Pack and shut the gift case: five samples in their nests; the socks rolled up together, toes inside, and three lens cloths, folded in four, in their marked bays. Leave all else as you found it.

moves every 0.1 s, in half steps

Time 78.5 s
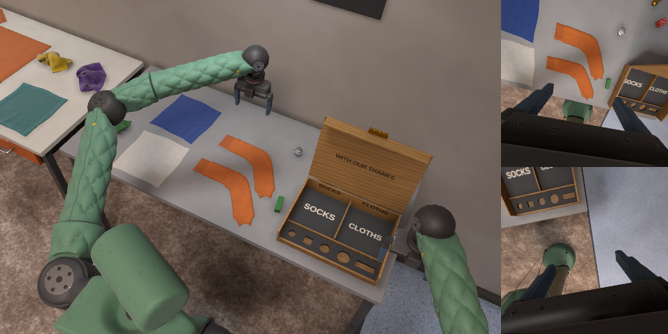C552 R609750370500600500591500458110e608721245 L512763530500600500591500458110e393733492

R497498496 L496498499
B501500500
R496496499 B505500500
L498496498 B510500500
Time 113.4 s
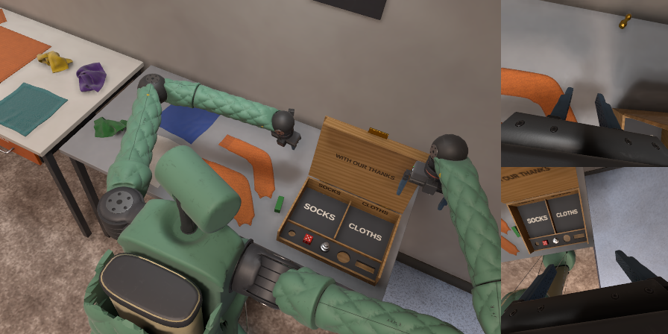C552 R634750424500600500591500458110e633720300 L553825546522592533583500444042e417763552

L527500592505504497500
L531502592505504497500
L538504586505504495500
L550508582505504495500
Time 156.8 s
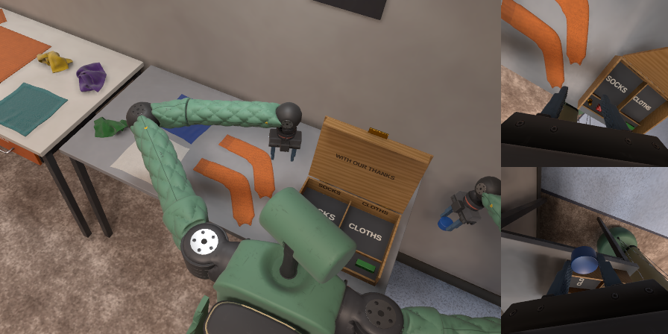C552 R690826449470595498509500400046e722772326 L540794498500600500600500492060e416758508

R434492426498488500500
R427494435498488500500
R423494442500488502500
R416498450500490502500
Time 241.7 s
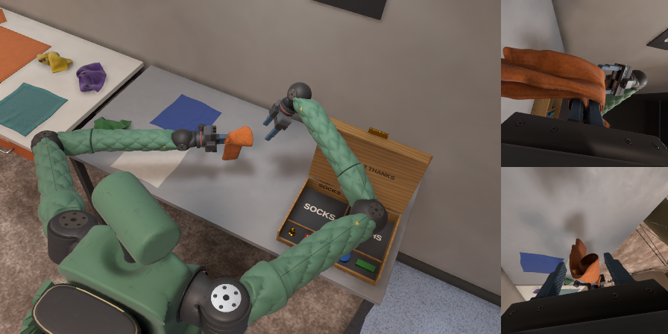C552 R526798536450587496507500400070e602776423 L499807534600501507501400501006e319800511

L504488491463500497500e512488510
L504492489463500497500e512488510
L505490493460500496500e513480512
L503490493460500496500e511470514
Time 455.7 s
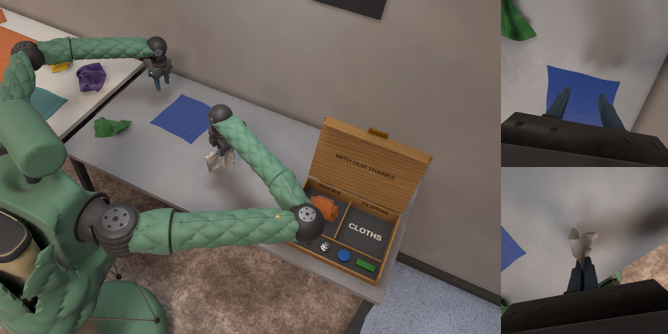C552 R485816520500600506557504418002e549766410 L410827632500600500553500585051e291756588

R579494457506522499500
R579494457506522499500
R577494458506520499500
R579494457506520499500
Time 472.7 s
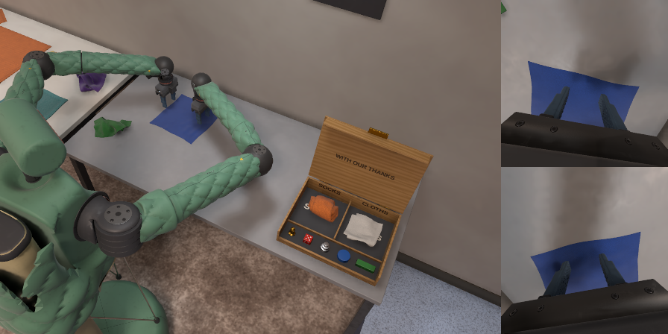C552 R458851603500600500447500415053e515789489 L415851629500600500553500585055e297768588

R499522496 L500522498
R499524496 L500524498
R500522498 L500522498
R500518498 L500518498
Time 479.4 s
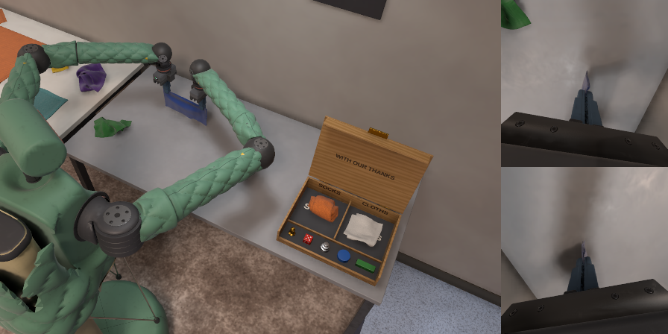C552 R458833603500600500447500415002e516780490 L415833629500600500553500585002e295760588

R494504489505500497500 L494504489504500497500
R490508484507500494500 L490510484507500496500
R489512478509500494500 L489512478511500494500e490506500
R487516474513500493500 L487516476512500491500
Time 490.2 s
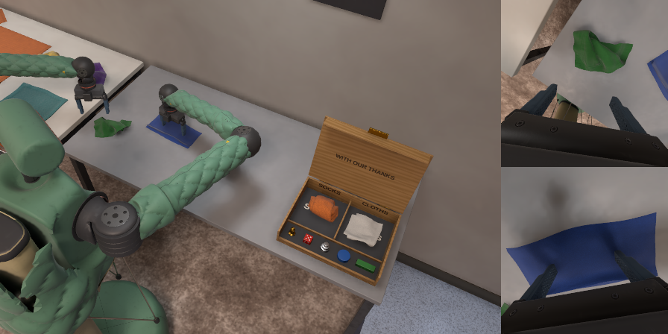C552 R423861596500600500585500447107e505779502 L343824583501599486600500504098e221752560

R500506498
hold
hold
R502504498500500500493
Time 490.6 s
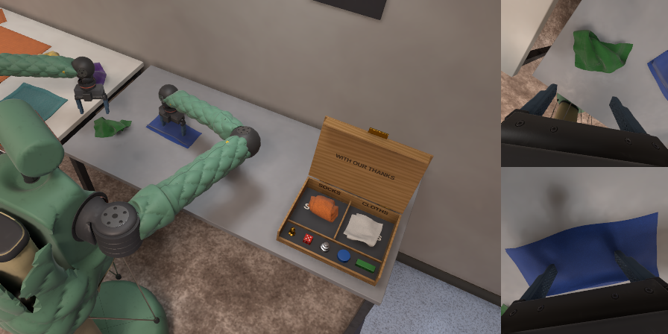C552 R423861596500600500585500447107e505779502 L343824582501599486600500504098e221752560

hold
hold
hold
R499504496500500500493
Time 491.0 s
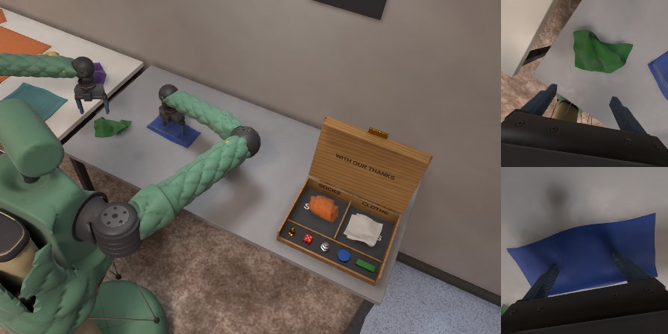C552 R423861596500600500585500447094e505779502 L343824583501599486600500504098e221752560

hold
R501504496500500500494
hold
R502504498500500500494
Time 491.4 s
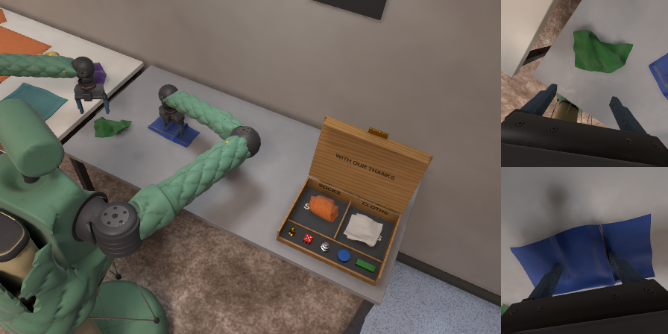C552 R423861596500600500585500447082e505779502 L343824583501599486600500504098e221752560

hold
R500504498500500500493
hold
R501504496500500500494
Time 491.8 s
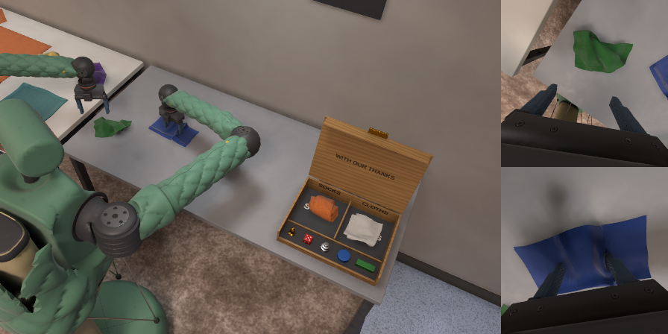C552 R423861596500600500585500447069e505779502 L343824582501599486600500504098e221752560

hold
R501504496500500500493
hold
R502504498500500500494
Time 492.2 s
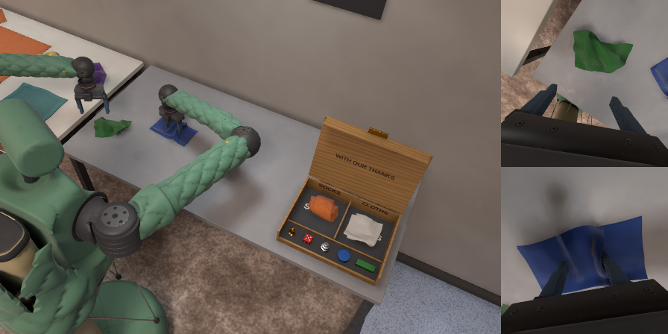C552 R423861596500600500585500447057e505779502 L343824583501599486600500504098e221752560

hold
R499504496500500500493
hold
R502504498500500500494
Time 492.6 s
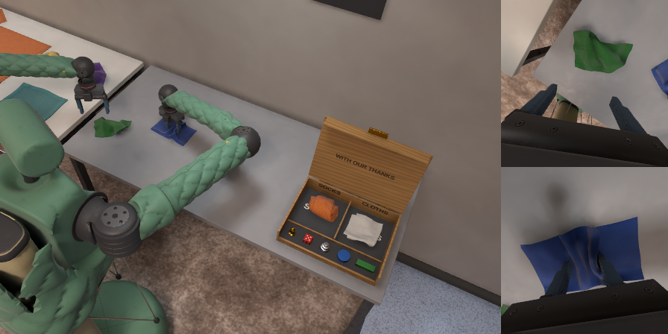C552 R423861596500600500585500447044e505779502 L343824583501599486600500504098e221752560

hold
R501504496500500500494
hold
R499504496500500500493
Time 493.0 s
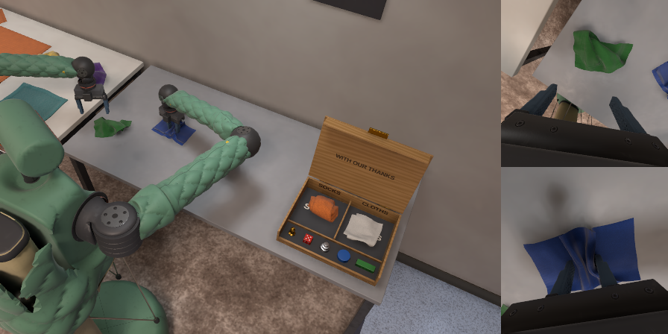C552 R423861596500600500585500447032e505779502 L343824583501599486600500504098e221752560

hold
R500504498500500500494
hold
R501504496500500500493
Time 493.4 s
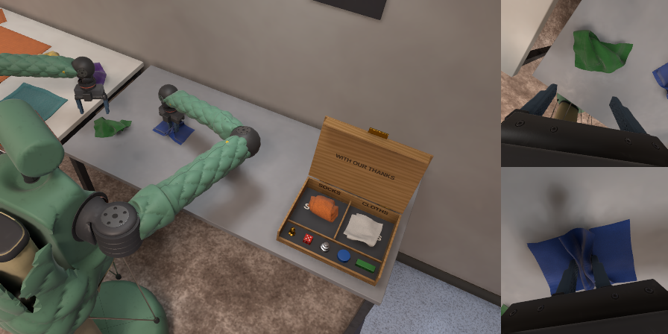C552 R423861596500600500585500447026e505779502 L343824582501599486600500504098e221752560

hold
R501504496500500500493
hold
R502504498500500500493
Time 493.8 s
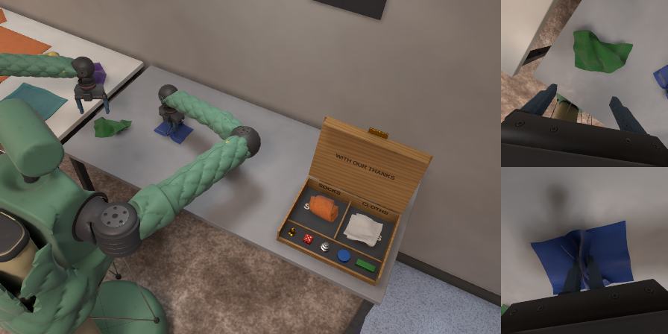C552 R423861596500600500585500447006e505779502 L343824583501599486600500504098e221752560

R502504498500500500493
hold
hold
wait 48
R500496498
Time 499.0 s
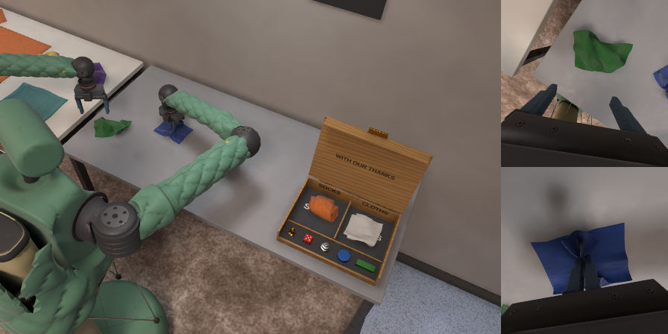C552 R423861596500600500585500447005e505779502 L343824582501599486600500504098e221752560

R500488498
R500476498
R501462496
R501454496
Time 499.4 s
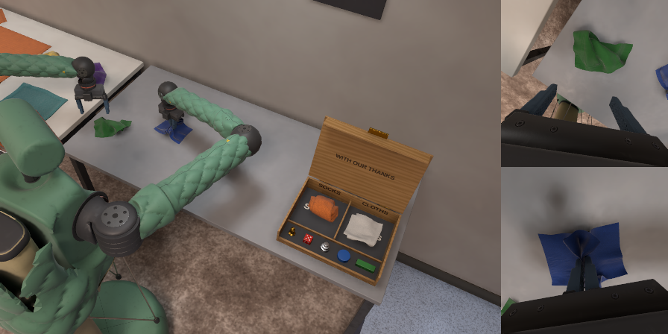C552 R423856596500600500585500447004e505777502 L343824583501599486600500504098e221752560

R501454496
R502452498
R502452498
R502452498
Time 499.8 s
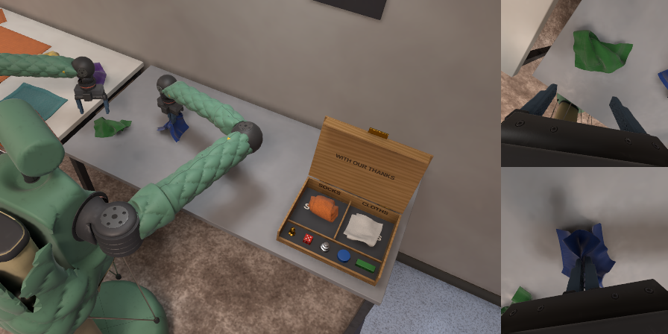C552 R423847596500600500585500447004e506772501 L343824583501599486600500504098e221752560

R500454498
R500456498
R502460498
R502472498
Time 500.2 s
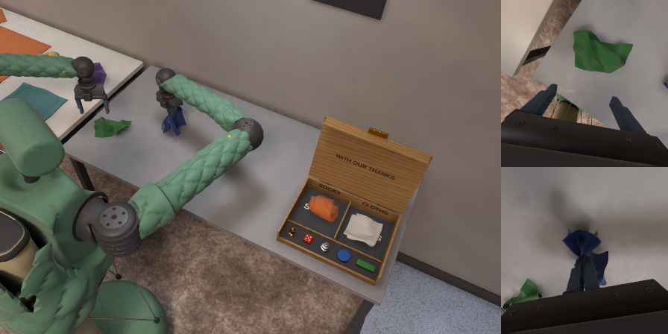C552 R423839596500600500585500447004e506768501 L343824583501599486600500504098e221752560

R502480498
R500488498
hold
hold
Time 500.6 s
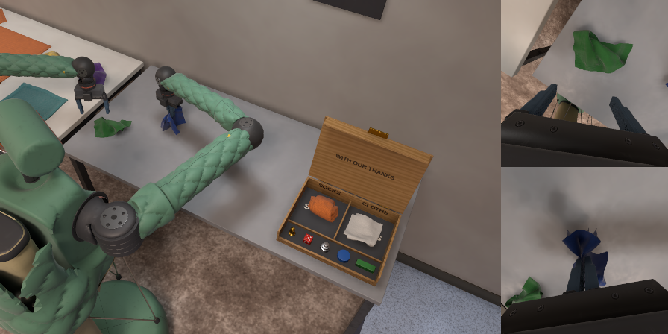C552 R423837596500600500585500447004e506767501 L343824583501599486600500504098e221752560

hold
R501496496
hold
hold
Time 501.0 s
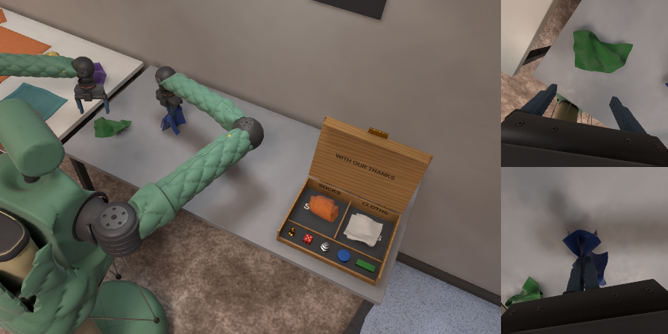C552 R423837595500600500585500447004e507767501 L343824583501599486600500504098e221752560

hold
hold
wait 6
R512492487500502500500
R526488476500504500500e514498487
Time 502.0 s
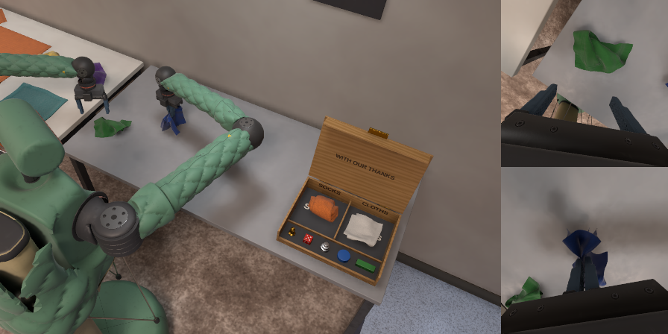C552 R423837595500600500585500447004e507767500 L343824583501599486600500504098e221752560

R543480462500506500500e530492469
R555474450500510500500e539490459
R564472442500512500500e546490448
R567470439500512502500 Le512498508
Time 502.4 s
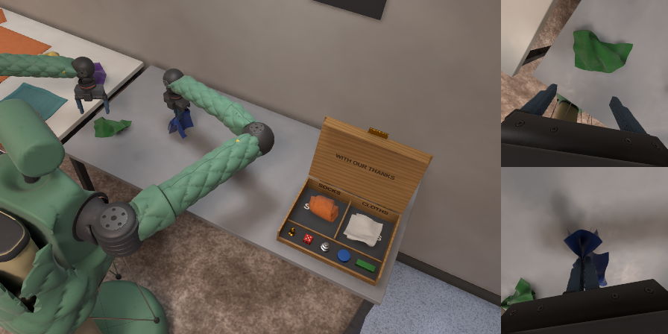C552 R434832586500600500581500442004e517763490 L343824582501599486600500504098e221753560

R569470439500512500500
R571468436498512500500
R569472437498512500500
R567470439500512500500
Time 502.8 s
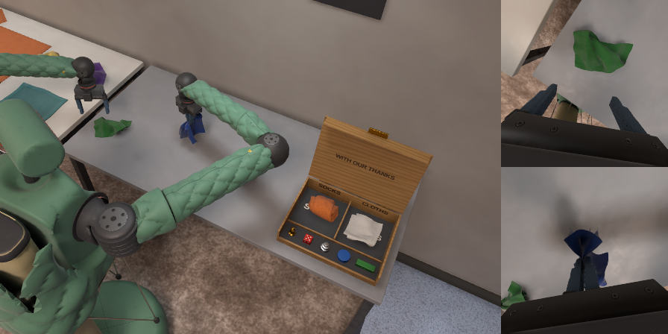C552 R449827573500600500576500435004e528760475 L343824582501599486600500504098e221752560

R569470439500512500500
R569470439500512500500
R569472439498512500500
R571472436498514500500
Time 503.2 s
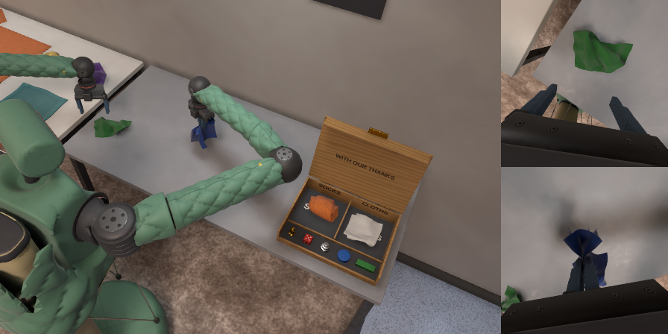C552 R461822562500600501571501429004e537759458 L343824582501599486600500504098e221752560

R571476436500514500500e529492425
R571480436502514500500
R573482436504518499500
R571488436506520499500
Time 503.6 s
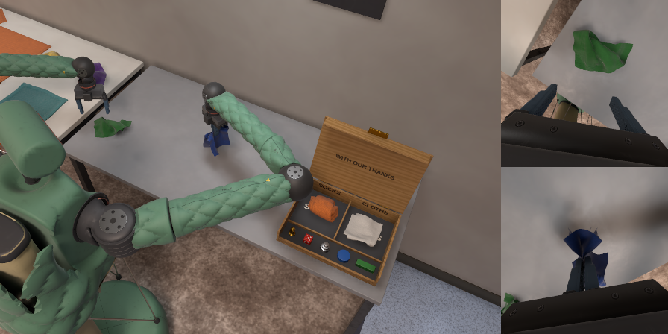C552 R477817548500600502562501421004e543758439 L343824582501599486600500504098e221753559

R575492436508520498500
R573494438508520500500
R573494438508522500500e514506409
R573496438508522498500
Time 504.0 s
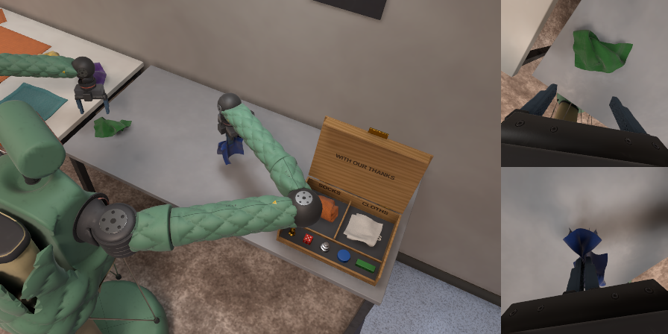C552 R493816535501600508549506413004e548760417 L343824582501599486600500504098e221752560

R571494438508520498500
R571496438508520498500
R571494438508522498500
R571496438508520498500
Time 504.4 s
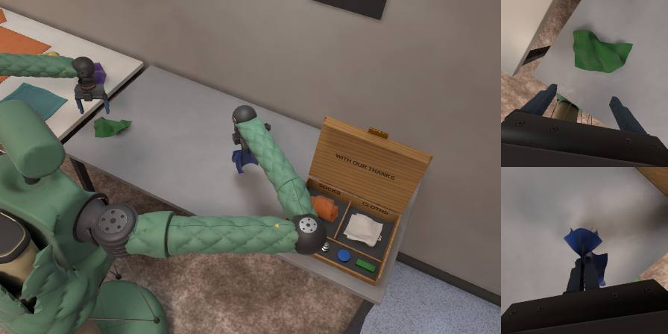C552 R508815523504599513535511407004e549762396 L343824582501599486600500504098e221752560

R571496438508520500500
R571494438508520500500
R571494438508522498500
R571494438508522498500
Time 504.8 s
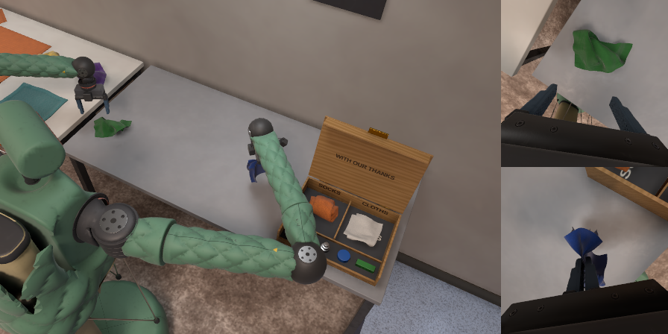C552 R523815510506598518521517404004e546765376 L343824582501599486600500504098e221752560

R569494441508520498500
R571494438508520498500
R571494438508520498500
R571494438508522498500
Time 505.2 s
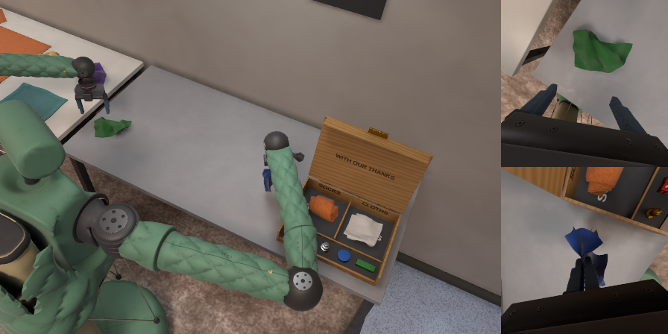C552 R538815497510597523507522403004e542767358 L343824582501599486600500504098e221752560

R573494440508522498500
R576498443508522500500
R578502451510520500500
R581504459510516498500e482512463 Le507502507
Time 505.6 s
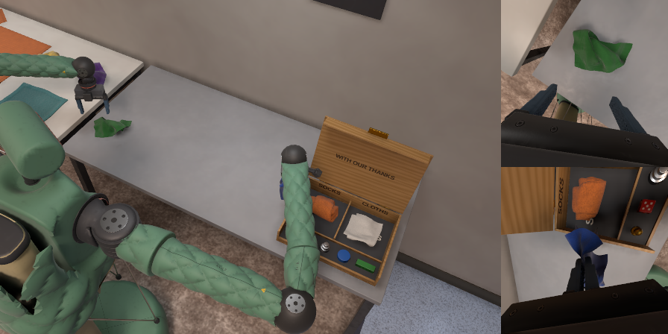C552 R555815486513595527492529405004e536768345 L343824582501599486600500504098e221752560

R587506466512514498500
R590508473512514500500
R589512476512512500500
R590514479512512500500
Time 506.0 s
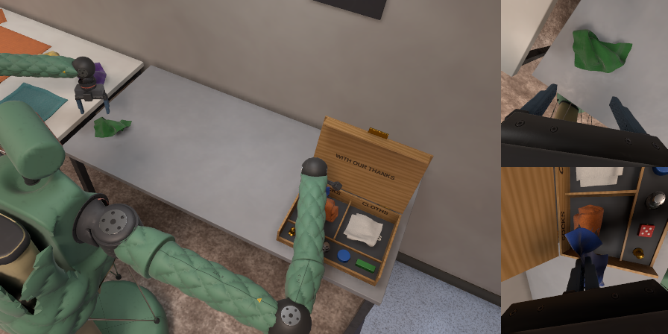C552 R573817480516593534483536408004e533770339 L343824582501599486600500504098e221752560

R590514481512512500500
R589512484514512499500
R590512481514512499500
R588512482512512498500e504504511
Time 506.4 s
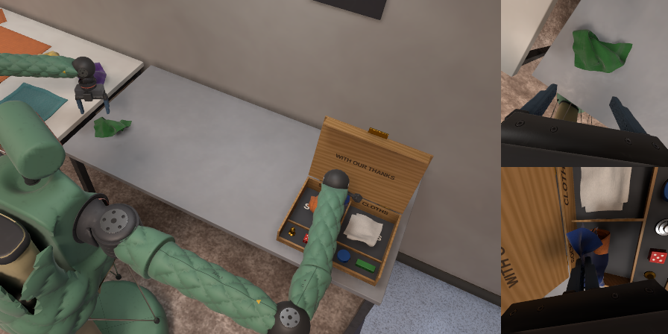C552 R593821476519589541475544414004e532770337 L343824582501599486600500504098e221752560

R588512482512512498500e505508515
R589512484512512500500
R590512481514512499500
R588514482512510500500
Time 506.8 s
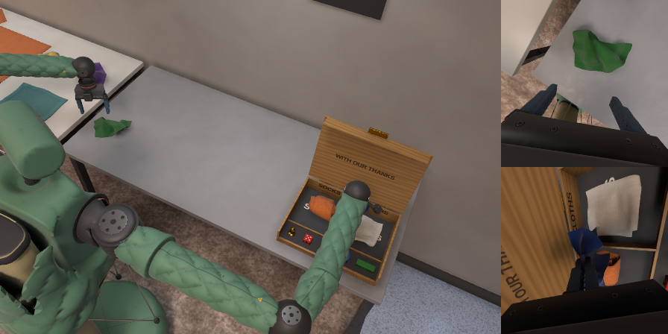C552 R612825473523585547468552421004e533771339 L343824582501599486600500504098e221752560

R582512483512510498500
R575508487510510498500
R557506488508508498500
R541502492506506499500
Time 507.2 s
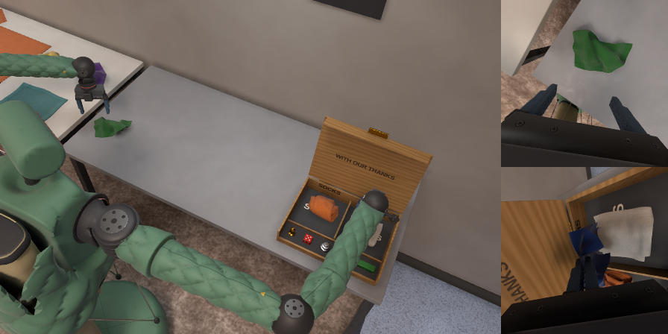C552 R628828470526582551464557427004e535770343 L343824582501599486600500504098e221752560

R519500494
hold
hold
hold
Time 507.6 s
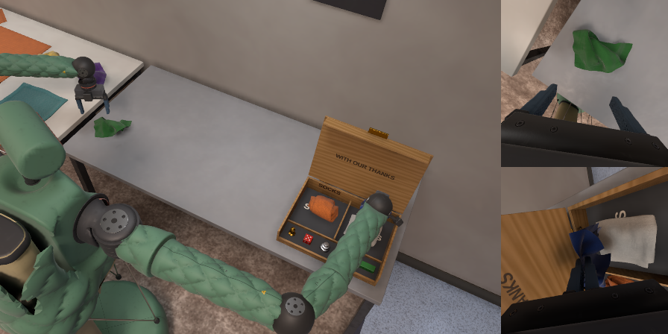C552 R631828469527581552463558428004e535770343 L343824582501599486600500504098e221752560

hold
hold
R496494501
R496494501502500500500
R496494501
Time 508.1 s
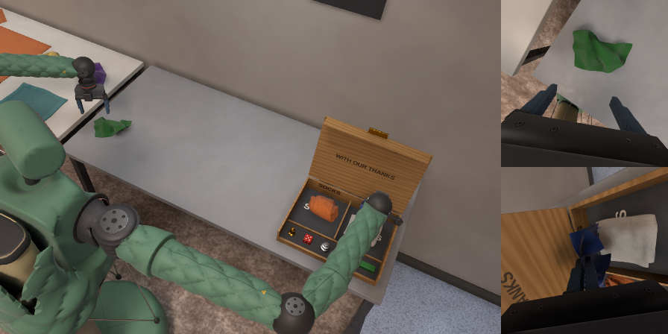C552 R631828469527581552463559428004e535770343 L343824582501599486600500504098e221752560

hold
hold
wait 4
R498500500
R499506504
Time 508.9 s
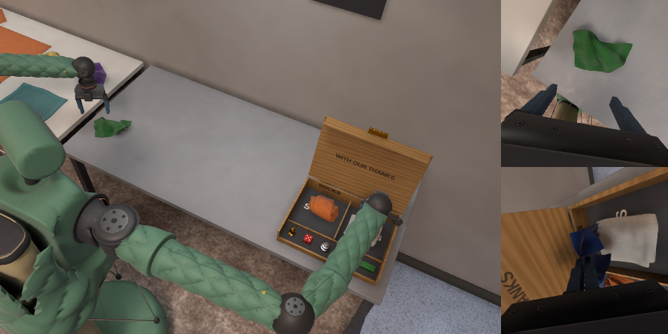C552 R631829469527581552463559428004e535770343 L343824582501599486600500504098e221752560

R500514508
R502520510
R504524509
R504526507
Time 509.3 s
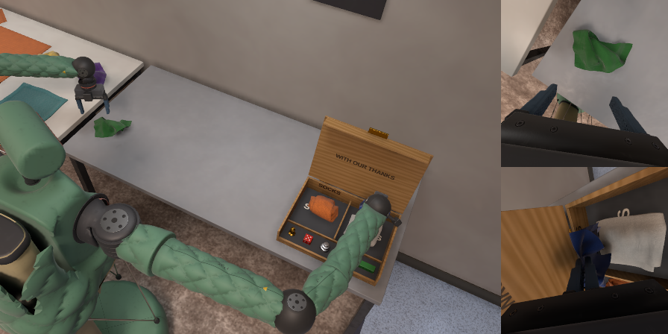C552 R631832471527581552463559428004e537770346 L343824582501599486600500504098e221752560

R498526502
R493526493
R489522484
R485520479502500500500
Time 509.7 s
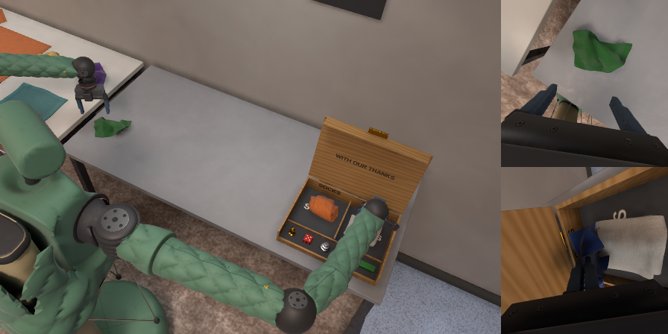C552 R631839471527581552463559428004e537770346 L343824582501599486600500504098e221752560

R485520477
R487520476
R485520477
R485520477502500500500
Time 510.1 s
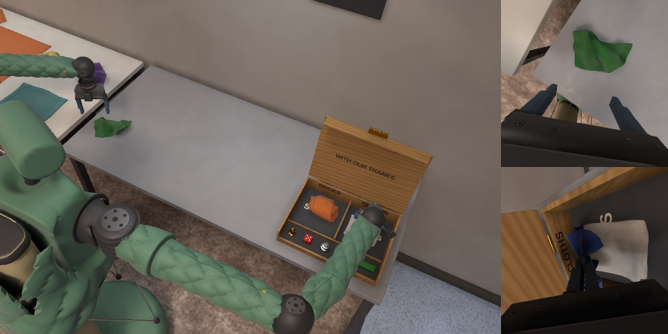C552 R629844466527580553463559429004e535770342 L343824582501599486600500504098e221752560

R485518477e494508489
R487516476502500498500
R485516477
R485516479
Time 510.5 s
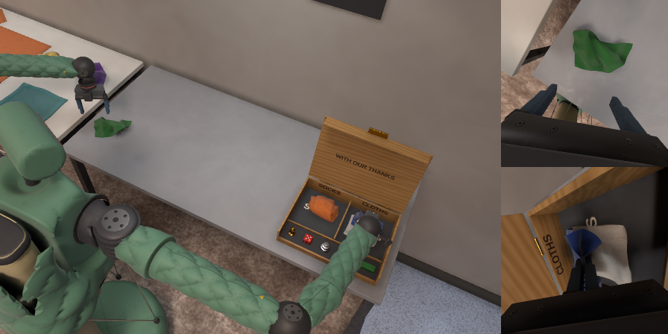C552 R626849462528579554463561429004e532771338 L343824582501599486600500504098e221753560

R488518480
R490514482502500500500
R491510486
R491508486
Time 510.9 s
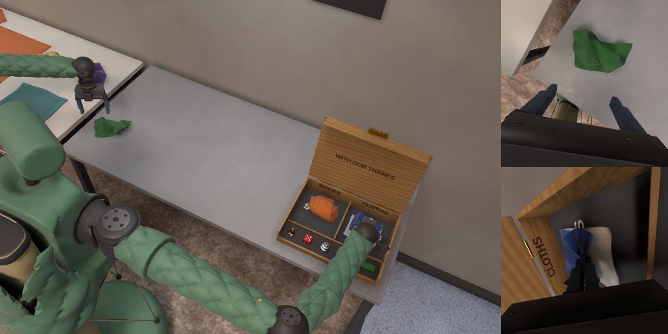C552 R624853458528579554464561430004e531771335 L343824582501599486600500504098e221753560

R492504491
R494502493
hold
hold
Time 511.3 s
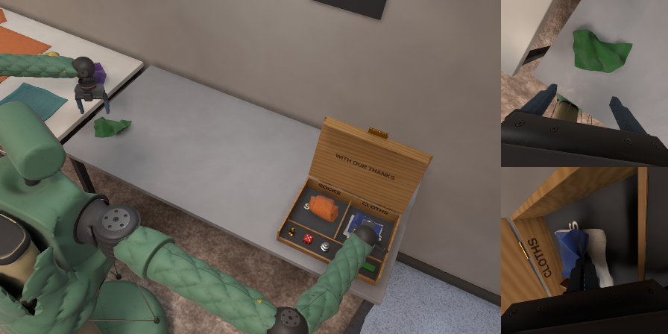C552 R624854456528579554464561430004e530771334 L343824582501599486600500504098e221753560

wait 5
R496492499500500500511
R496490499500500500520
R498490498
R498490498
